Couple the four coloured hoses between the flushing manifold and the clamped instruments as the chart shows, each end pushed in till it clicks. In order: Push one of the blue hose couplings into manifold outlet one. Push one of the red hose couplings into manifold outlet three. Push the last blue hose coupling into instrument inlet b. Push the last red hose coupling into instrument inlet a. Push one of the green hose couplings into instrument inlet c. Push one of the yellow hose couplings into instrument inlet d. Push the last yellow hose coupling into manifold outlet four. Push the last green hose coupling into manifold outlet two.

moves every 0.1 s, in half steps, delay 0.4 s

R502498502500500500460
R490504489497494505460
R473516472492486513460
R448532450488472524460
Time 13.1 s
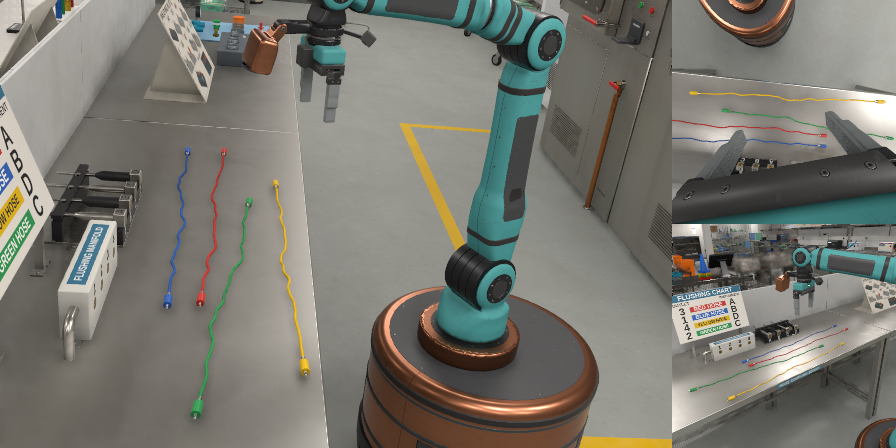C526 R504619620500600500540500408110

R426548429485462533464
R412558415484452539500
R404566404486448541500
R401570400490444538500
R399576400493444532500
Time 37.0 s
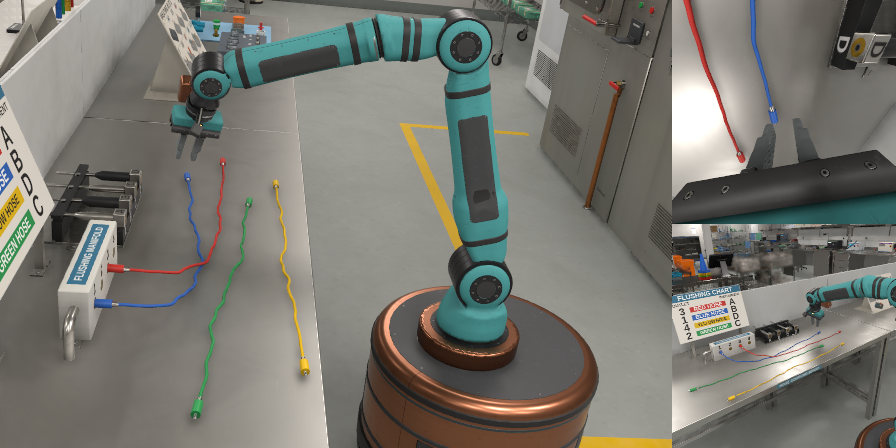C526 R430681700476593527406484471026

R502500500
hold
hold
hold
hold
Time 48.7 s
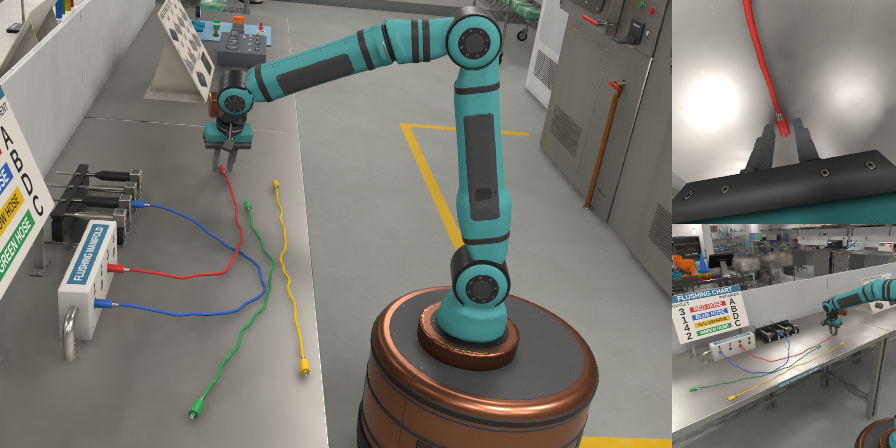C526 R449696721486594530406497467027

hold
hold
hold
hold
hold
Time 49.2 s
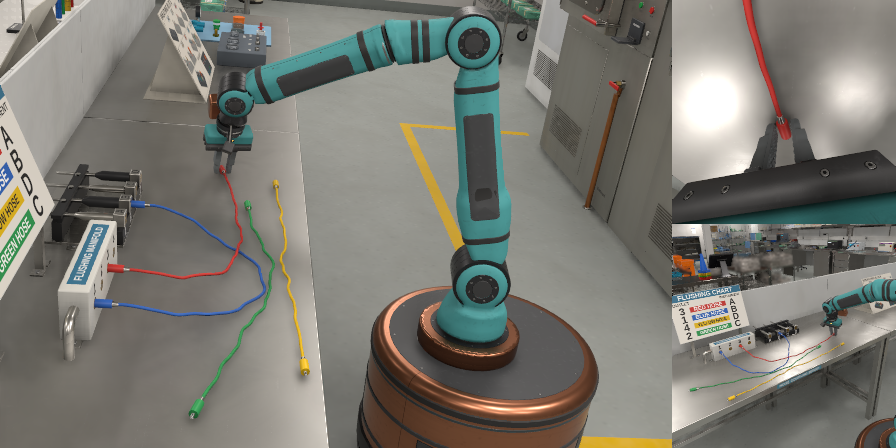C526 R449696721487594530405497467014

hold
hold
R502496498
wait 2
R502474486498494502500
R497450466497486507500
R491424429494472511500
R485416393490458514500
R480426361488446512500
R479440341487440510500
R477460329489438508500
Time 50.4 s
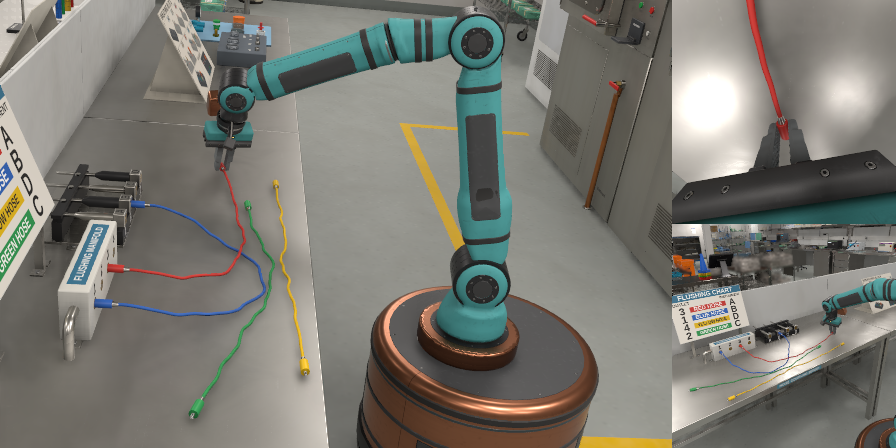C526 R449690717482594527408494461013

R475472326492438503500
R474484324496438501500
R476490324502440500500
R477496326506440499500
R477500326510440498500
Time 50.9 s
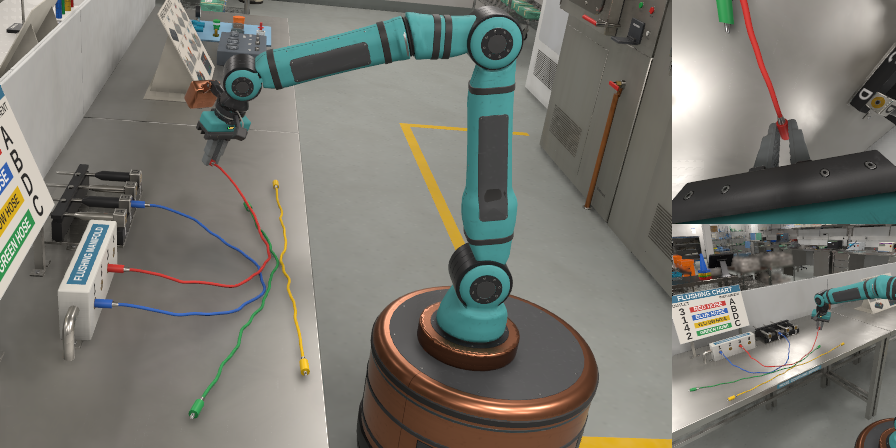C526 R444679686469594511431485429013

R475508326512440498500
R473514328512440498500
R467526339512442498500
R461534356512446500500
R448534387510452500500
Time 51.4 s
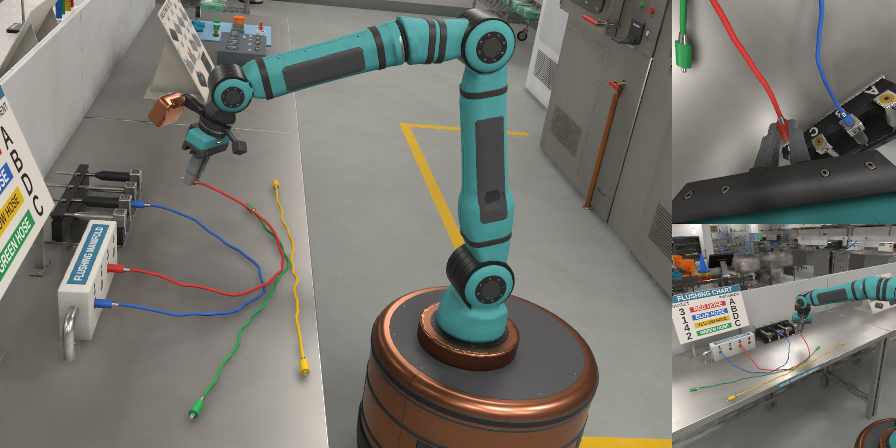C526 R438678650467594502466491406013

R439528419508462501500
R438518451504474499500
R446510476
R466502491
hold
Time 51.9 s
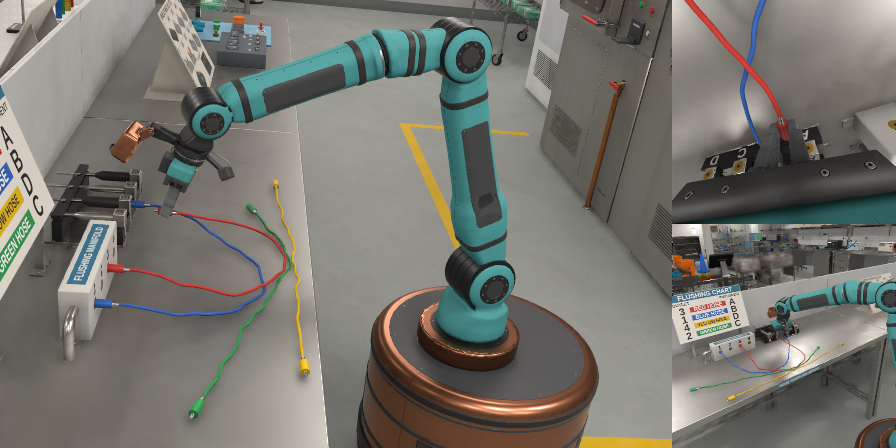C526 R429684623468595499502500400013

R496496499
hold
hold
hold
R494498503500502502500
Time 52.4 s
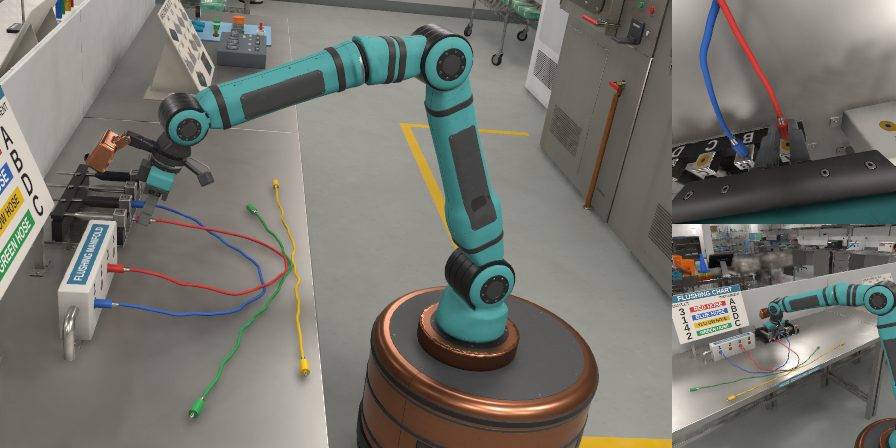C526 R422686620468595497508500400013

R486498504
R483498505
R484498502
R486496500
R486496498
R484496499
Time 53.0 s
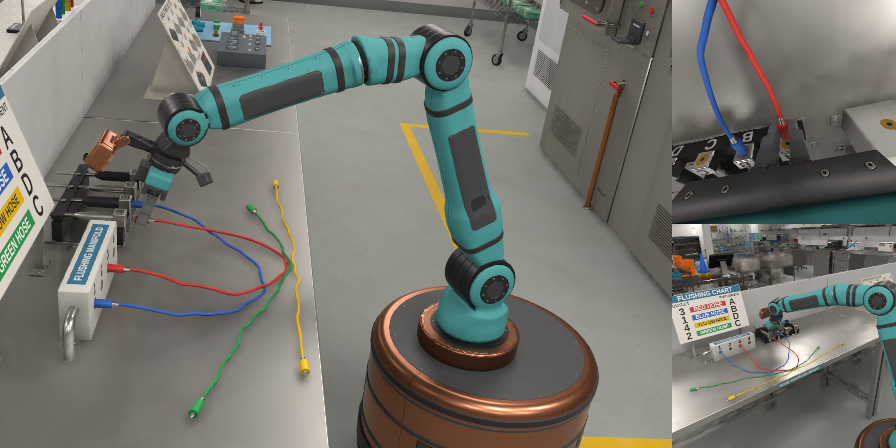C526 R421686620467595498508500400013

R482498499
R482498499
hold
R486498500
hold
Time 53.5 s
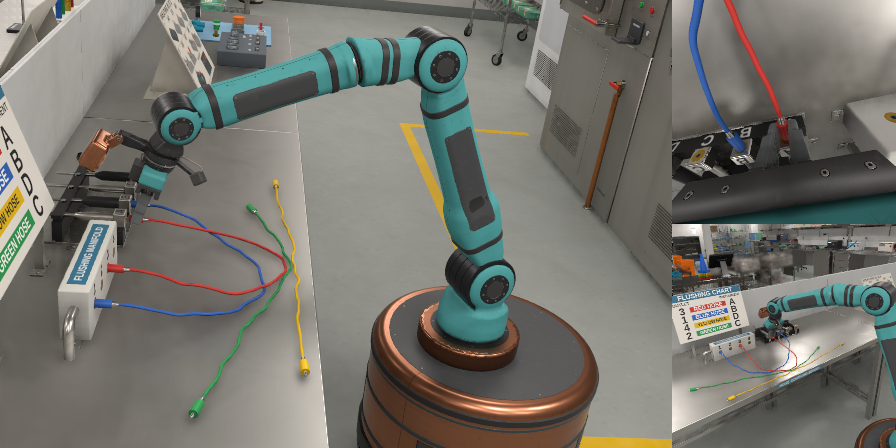C526 R418686620468595498507500400013

R496498501
R500498502499500504500
hold
R502498502
hold
R500498502
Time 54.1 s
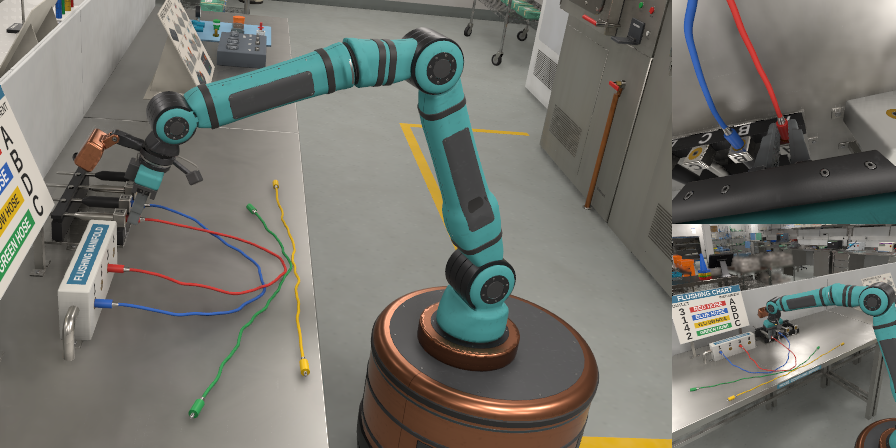C526 R417686620468595498508500400013

hold
hold
R502498502
hold
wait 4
R502498502500500500513
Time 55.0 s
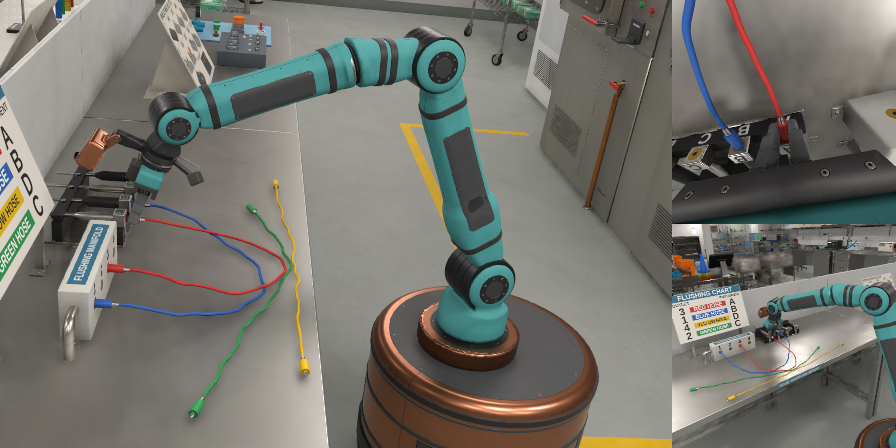C526 R417686620467594497508500400013

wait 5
R509486503
R523466506500502500500
R543446516496514499500
R563434529492536499500
R578438544486554498500
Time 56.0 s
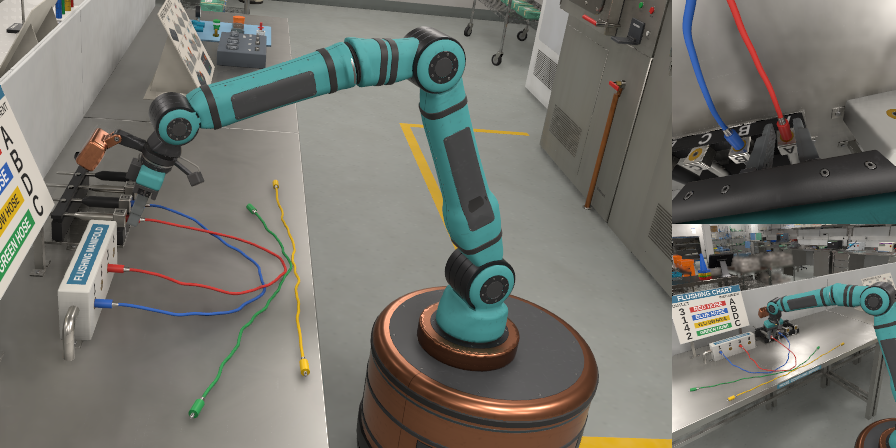C526 R417686620467594497508500400026

R584448558482564499500
R588464567478566499500
R587476575476566500500
R587488579476568502500
R586494584476568504500
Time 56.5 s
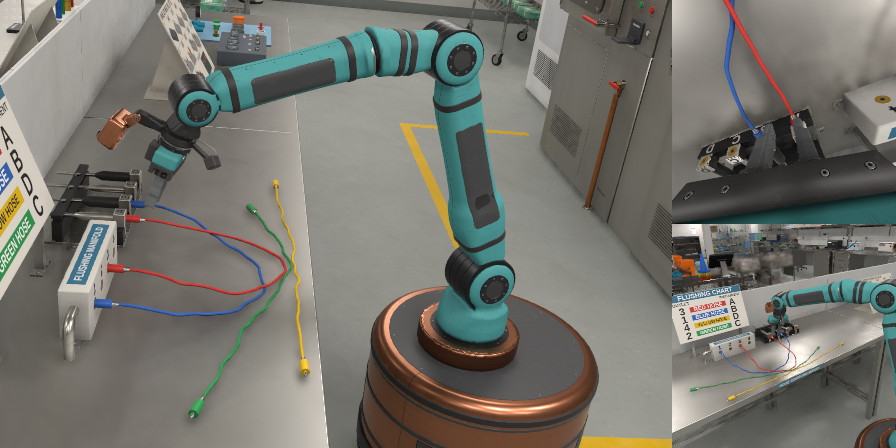C526 R429675626467594499483493402026

R584498586481568505500
R583502590485568504500
R579506593491570506500
R576512595497570505500
R572516598502570502500
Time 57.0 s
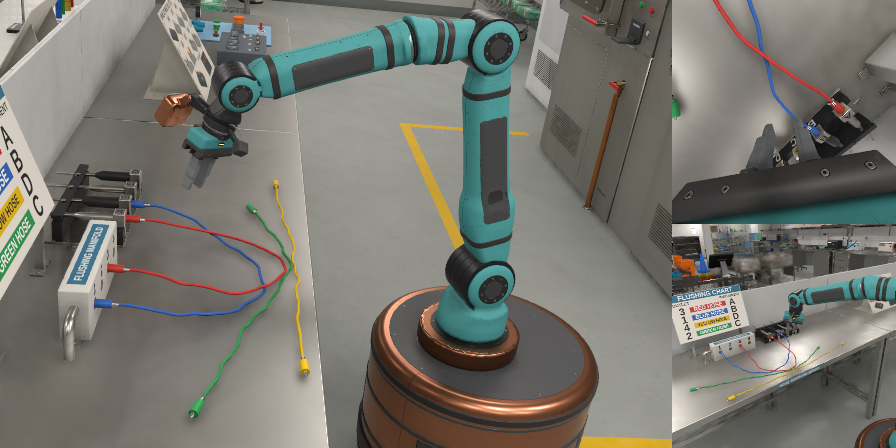C526 R446672642465594499440477423026

R568520597508570497500
R561528594513568490500
R556538586514568486500
R546548572513560482500
R532552552509548480500
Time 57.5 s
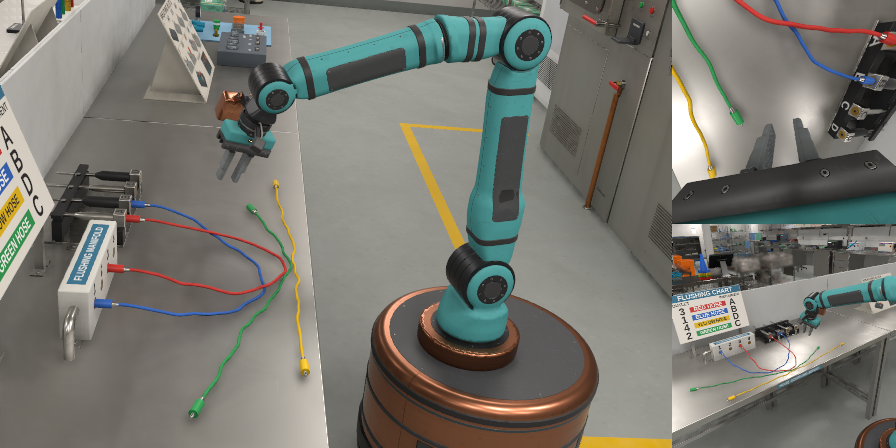C526 R462675662465593513412472462026

R519544531506532485500
hold
R505510505503506495500
hold
hold
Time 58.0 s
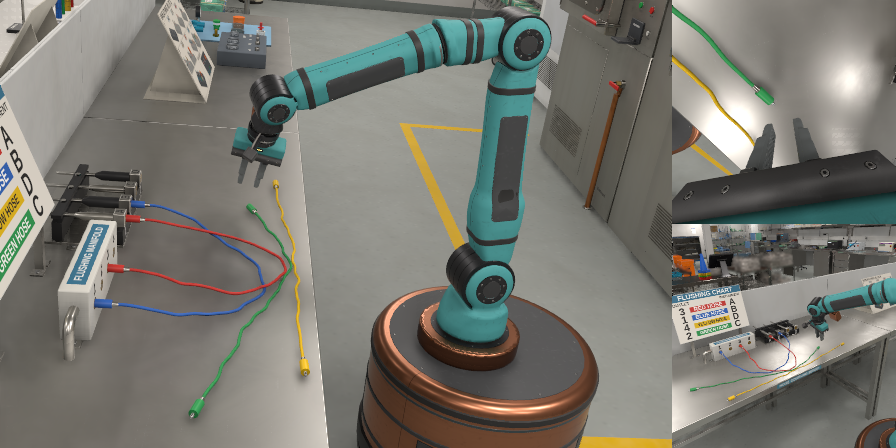C526 R470684675484594530401484498026

hold
R507504483499476496500
R511512468501454492500
R514524459500434490500
R514534461502430489500
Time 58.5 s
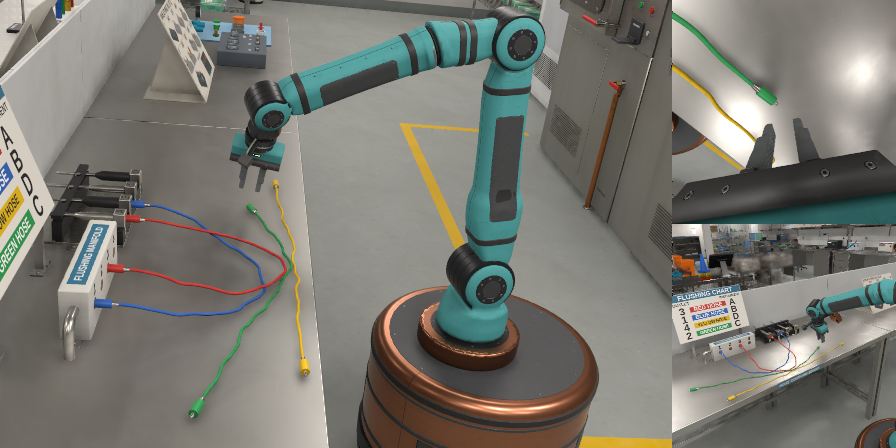C526 R470686676487594532401486501026

R511542470503440491500
R509544478503454493500
R506534489501472496500
R503520495500486498474
R502508500
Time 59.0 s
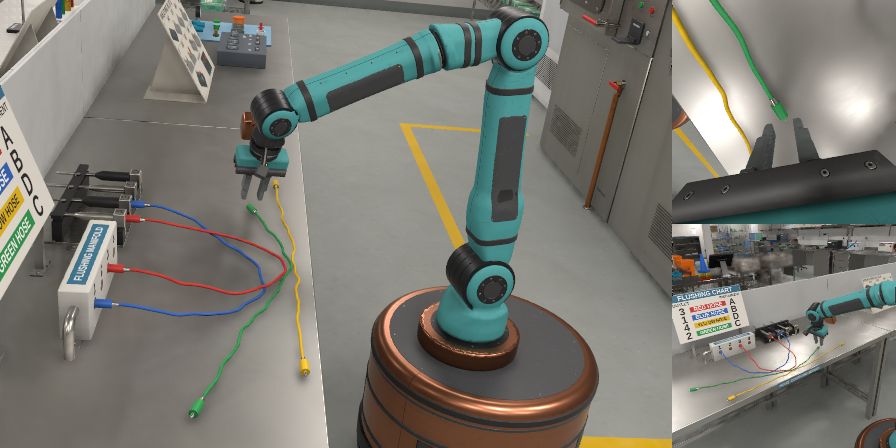C526 R472691669481595526408492463026

hold
hold
hold
hold
R491480497496494503500
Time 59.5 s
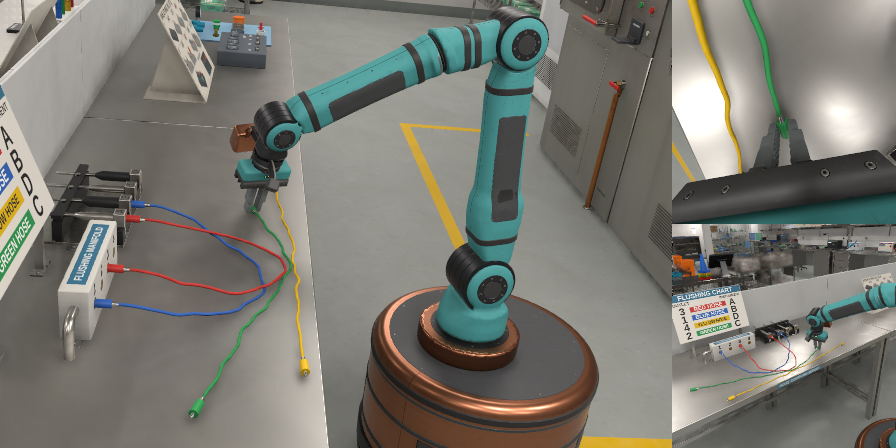C526 R473696668480595525413494451014

R479458495493484507500
R458442488489468510500
R439438483486452512500
R419448476485440510500
R407462474489436508500
R398474471496434503500
R394484470504432499500
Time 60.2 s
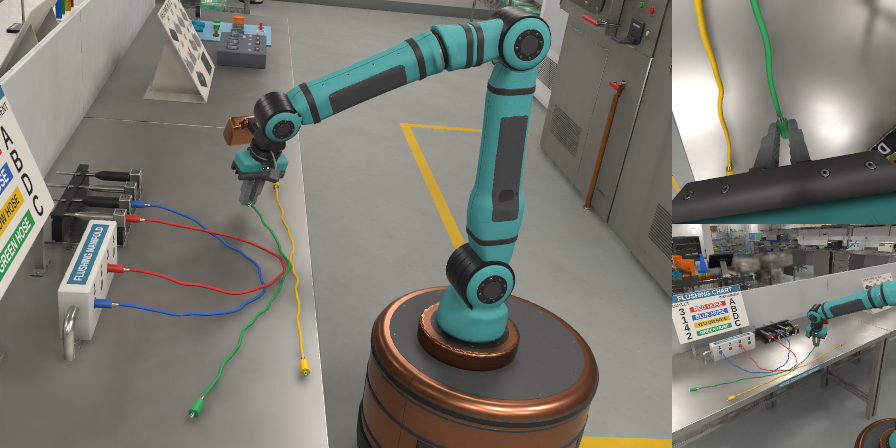C526 R467689666473595516421488439014

R394490470512432498500
R396496472516434499500
R399502473518434499500
R399508475518436501500
R404508479514440502500
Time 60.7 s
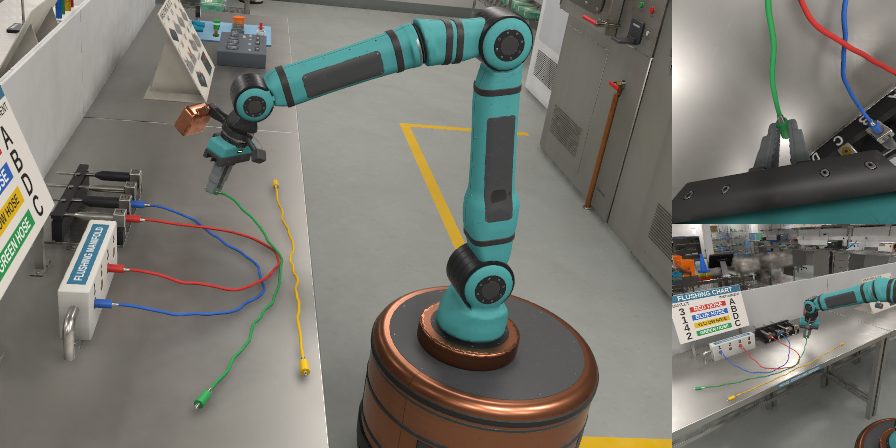C526 R447684660469595501458487410014

R412506483511450502500
R430502491506466501500
R448500494
R469498499
hold
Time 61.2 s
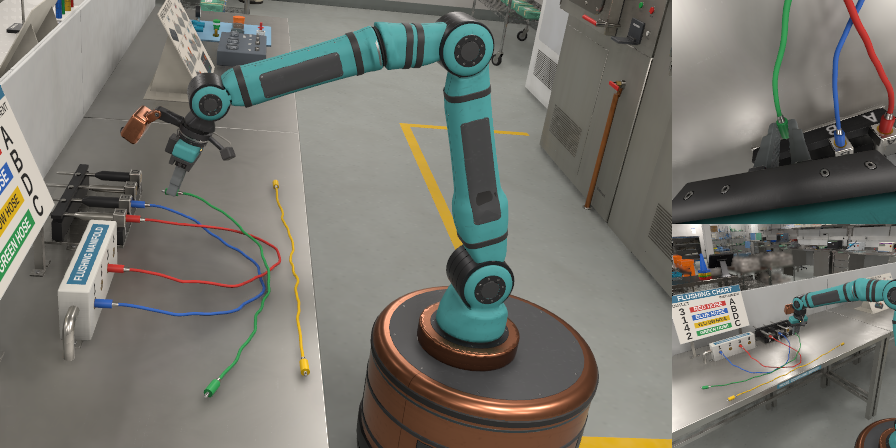C526 R426685656469595498500498400014

hold
R502496500
hold
hold
R496496499
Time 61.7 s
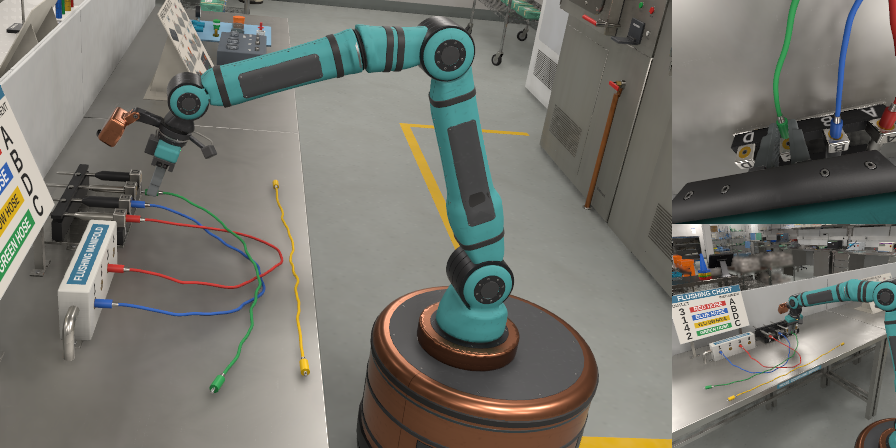C526 R419685655469595497508500400014

R492494499
R488496498
R486496498
R486496498500500502500
R486496498
R486498498
R483498497
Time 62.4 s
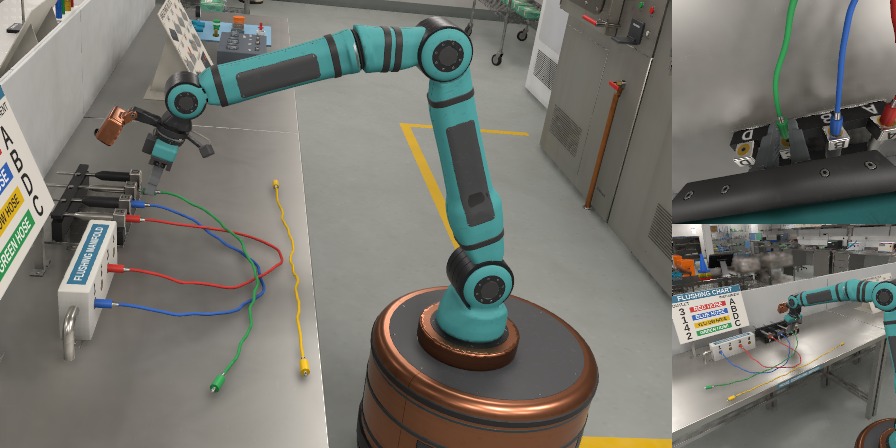C526 R417685655469595497508500400014

R483498497
R483498497
hold
hold
R498498498
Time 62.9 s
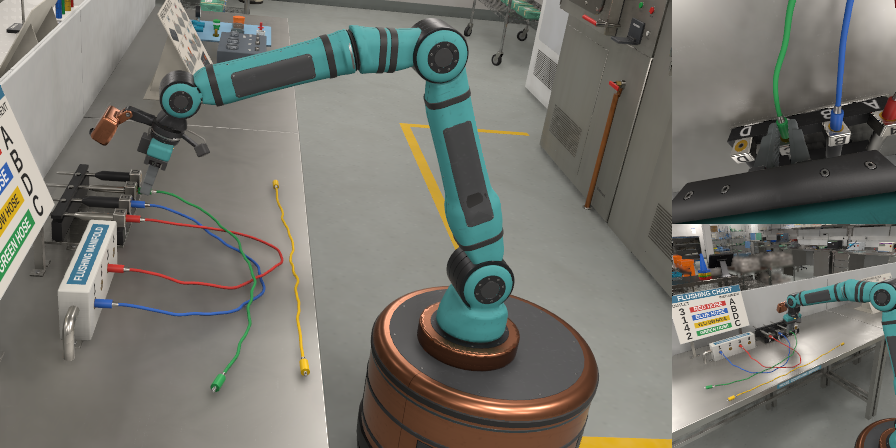C526 R415685655470595498507500400014

R502498500
hold
hold
hold
R504498499
hold
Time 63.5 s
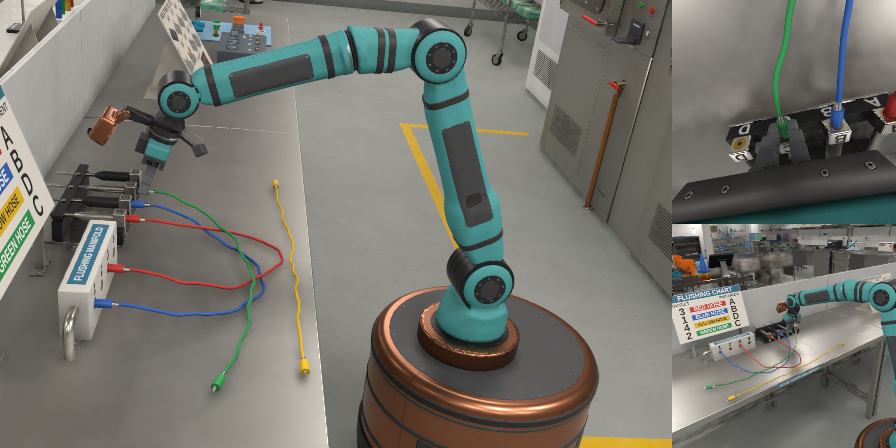C526 R414685655469595498508500400014

hold
R504498499500500500513
hold
R502496500
hold
hold
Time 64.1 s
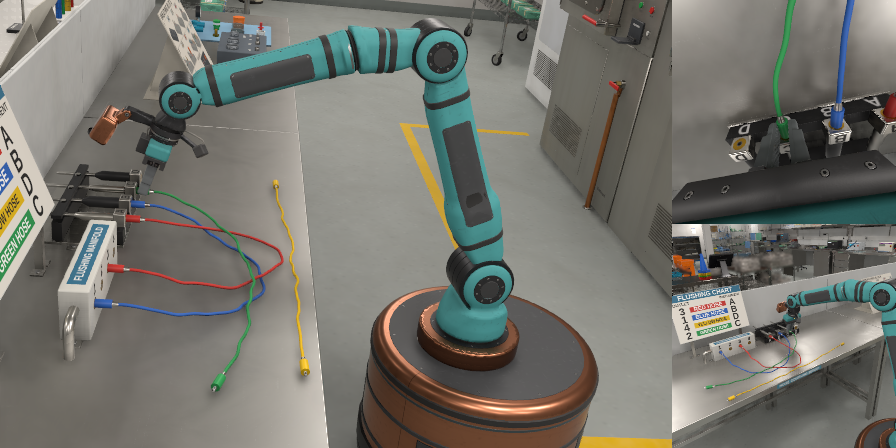C526 R414685655468595497508500400026

hold
R504494499
R519476503
R538454508500506500500
R569434524496526499500
R593430540490548500500
R610442558484564501500
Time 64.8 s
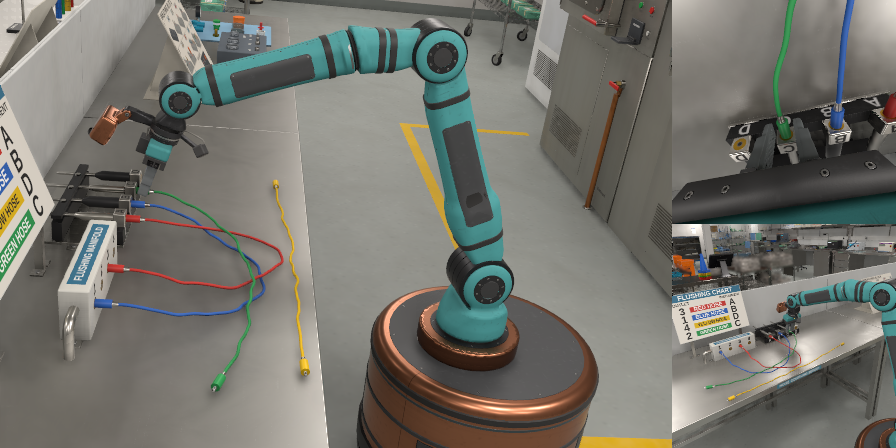C526 R415684655469595497508500400027

R618456568480570501500
R621476576478572501500
R622488582478572503500
R623498588481572505500
R623502590483572505500
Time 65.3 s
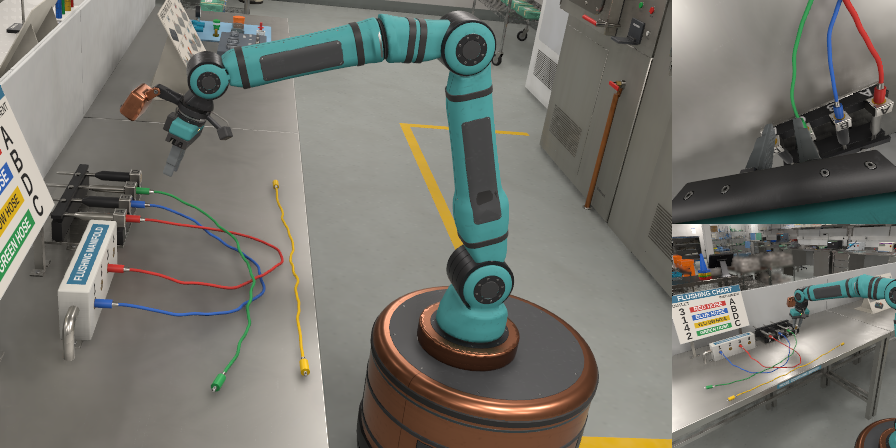C526 R433673663468595500477492403027

R620508594489572506500
R618512597493574505500
R613520602500574502500
R609526600506574497500
R598536596511570492500
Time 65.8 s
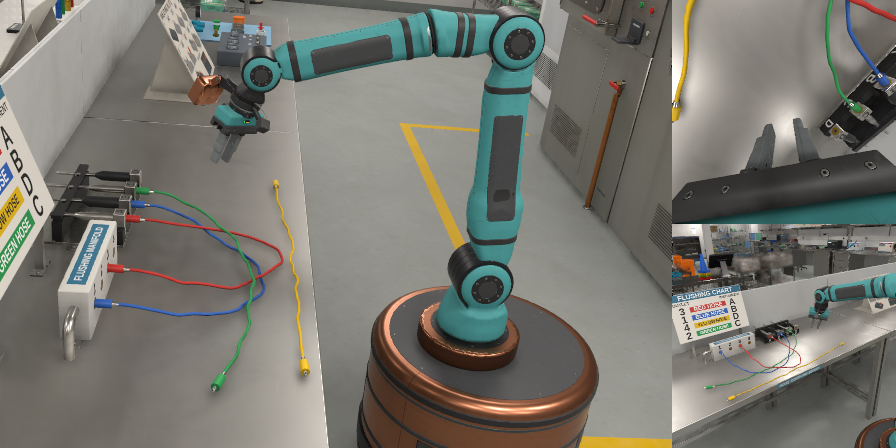C526 R457672681465594503433478429027

R586544584512564488500
R563550563510552486500
R543550542508538487500
R523536521505522491500
R511520508503510493500
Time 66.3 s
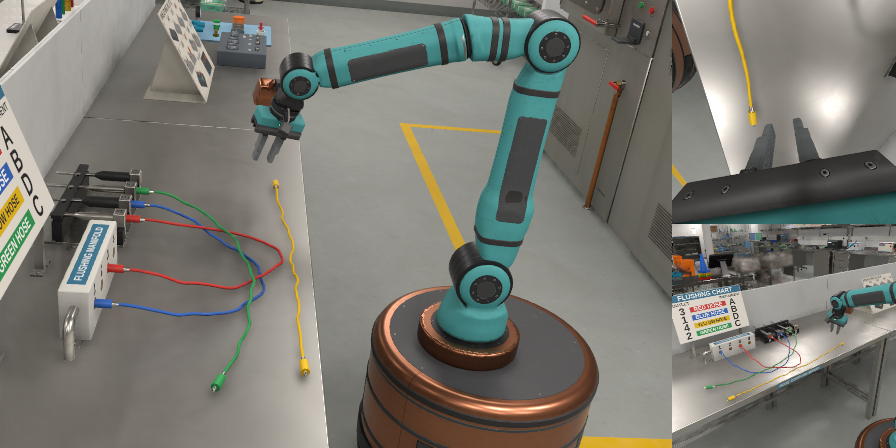C526 R478678701473594522407480470027

R505506503
hold
hold
hold
R502518500501500496500
